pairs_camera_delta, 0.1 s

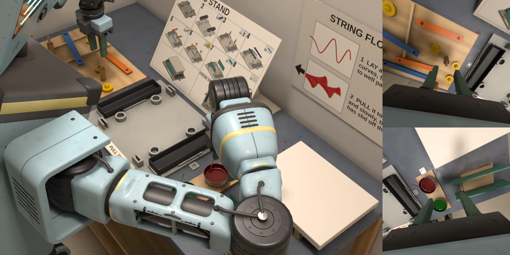R 76 86 1134, 1 72 69, 43 62 -65, 62. L -279 -236 1502, 0 72 69, 73 47 -49, 38. Base. Camera 995, -1 -72 -69

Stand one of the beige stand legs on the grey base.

R: position x=+0 y=+0 z=+0 | L: position x=+0 y=+4 z=+4 | base forward=+0 left=+0 turn_left=+0.0
